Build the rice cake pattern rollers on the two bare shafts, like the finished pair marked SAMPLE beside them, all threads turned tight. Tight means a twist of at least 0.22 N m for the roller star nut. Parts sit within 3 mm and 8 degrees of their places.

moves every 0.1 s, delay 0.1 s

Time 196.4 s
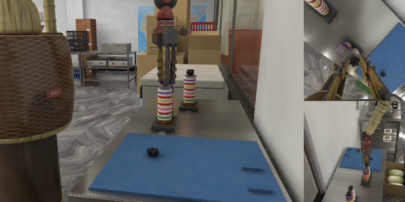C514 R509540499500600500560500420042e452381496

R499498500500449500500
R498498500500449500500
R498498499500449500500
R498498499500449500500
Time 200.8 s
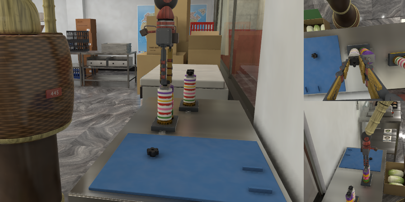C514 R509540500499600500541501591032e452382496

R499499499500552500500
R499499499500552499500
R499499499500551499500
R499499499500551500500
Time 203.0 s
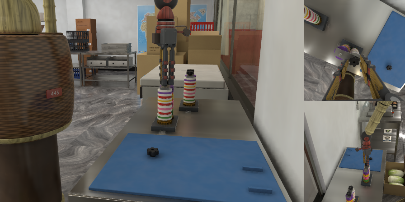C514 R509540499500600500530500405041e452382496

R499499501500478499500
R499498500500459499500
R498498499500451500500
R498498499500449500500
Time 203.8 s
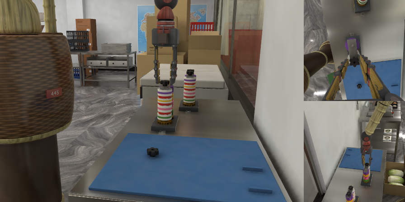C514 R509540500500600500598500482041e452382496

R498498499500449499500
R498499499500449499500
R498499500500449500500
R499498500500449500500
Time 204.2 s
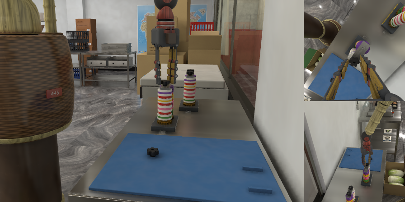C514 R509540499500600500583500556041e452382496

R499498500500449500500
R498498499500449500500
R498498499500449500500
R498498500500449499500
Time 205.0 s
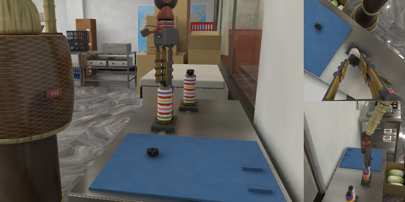C514 R509540499500600500445500584041e452382496

R499499500500449500500
R498498499500449500500
R498498499500449499500
R498498500500449499500
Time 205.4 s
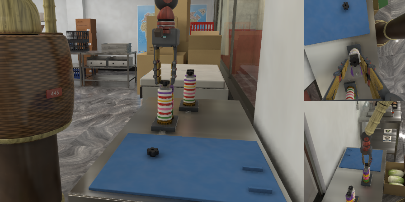C514 R509540499500600500401500512041e452382496

R498498500500449500500
R499498500500451500460
R499499500500459500500
R498499500500469500500
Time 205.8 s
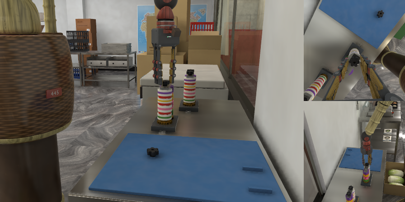C514 R509540499500600500414500449041e452382496

R498498500500483500500
hold
hold
R499498499500522499500
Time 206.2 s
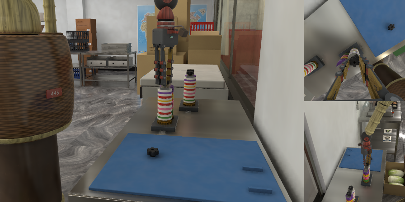C514 R509540499500600500433500426033e452382496

R499498499500543499500
R499498500500551500500
R499498500500551500500
R499498500500551500500
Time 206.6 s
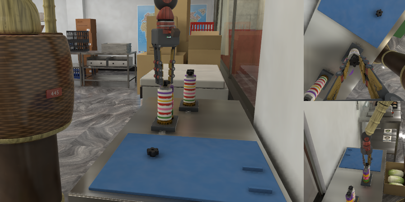C514 R509540500500600500405500468033e452382496

R499498499500551500500
R499498499500551500500
R499498499500551500500
R499498499500552500500
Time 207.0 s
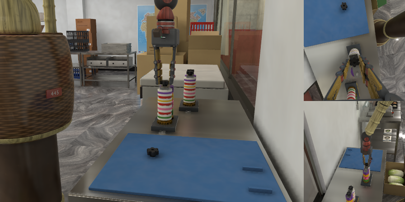C514 R509541500500600499414500552033e453382496

R499498499500552500500
R499498499500551499500
R499498499500551499500
R499498499500551500500
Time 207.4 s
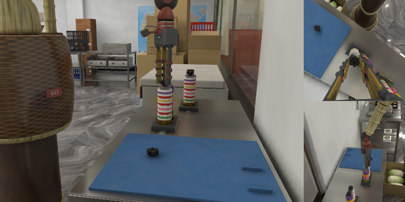C514 R509541500500600500466500594033e453382496

R499498499500551500500
R499498499500551499500
R499498499500551499500
R499498499500551500500
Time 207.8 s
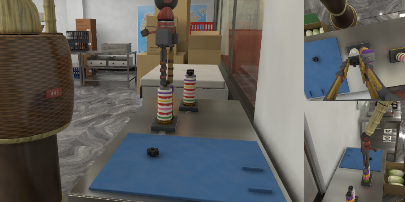C514 R509541500499600500541500591033e453382496

R499498499500552500500
R499498499500552499500
R499498499500551500500
R499498499500551500500
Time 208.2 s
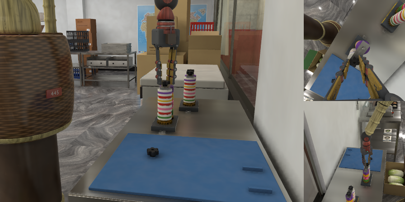C514 R509541500499600500593501536033e453382496

R499498499500551500500
R499498500500551500500
R499498500500551500500
R499498500500551500500
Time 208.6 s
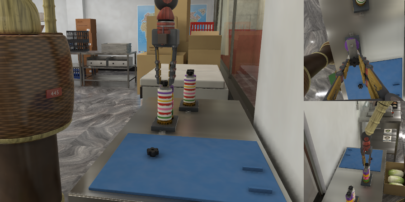C514 R509541499500600500592501461033e453382496

R499498499500550500500
R499498499500541500500
R499498499500531500500
R499498500500517500500
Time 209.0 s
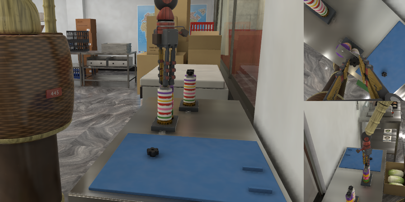C514 R509541499500600500539500408033e453382496

hold
hold
R499498500500500500510
R499498499500500500508
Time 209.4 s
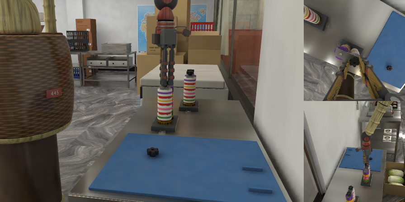C514 R509541499500600500530500405033e453382496

hold
hold
hold
hold
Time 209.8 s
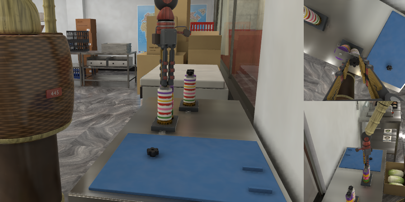C514 R509541499500600500530500404039e453382496

R497498500500496500500
R497498500500478499500
R498498500500459499500
R498498500500450500500
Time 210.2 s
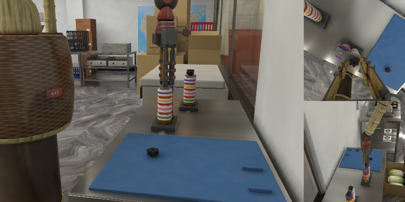C514 R509541499500600500543500410041e452382496

R499498500500449500500
R499499500500449500500
R498499499500449500500
R498498499500449500500
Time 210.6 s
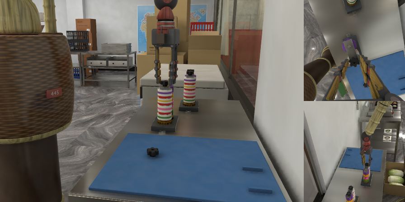C514 R509541500500600500593500464041e453382496

R498498500500449500500
R498498500500449500500
R498498500500449500500
R499498499500449500500
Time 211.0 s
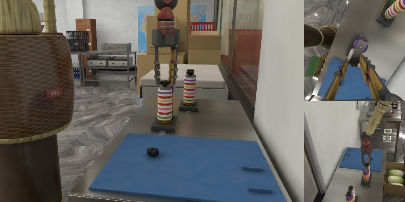C514 R509541500499600500592500539041e453382496

R499498499500449499500
R498498499500449499500
R498498500500449500500
R498499500500449500500
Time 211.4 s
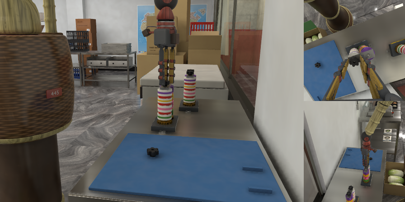C514 R509540499500600500529500596041e452382496

R499499500500449500500
R499498499500449500500
R499498500500449499500
R498498500500449499500
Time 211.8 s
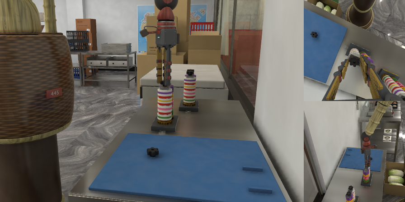C514 R509541499500600500454500589041e453382496

R498498500499449500500
R498498499499449500500
R499498500500449500500
R499498500500449500500
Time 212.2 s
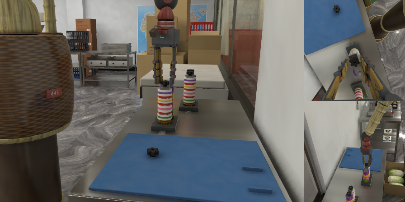C514 R509541499500600499409500541041e453382496

R498498499500449499500
R498499499500448499500
R498498500500450500460
R498498500500459500500
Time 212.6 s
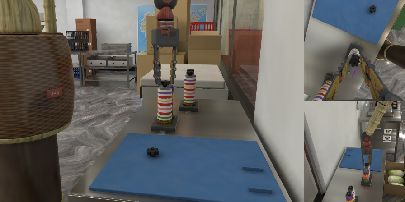C514 R509541499500600500410500456041e452382496

R499498500500470500500
R499499500500483500500
hold
R498498499
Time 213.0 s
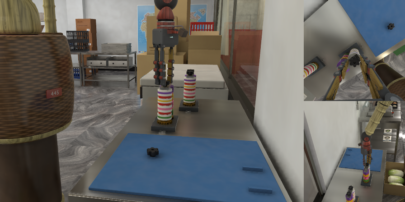C514 R509541500500600500433500426036e453382496

hold
hold
hold
hold
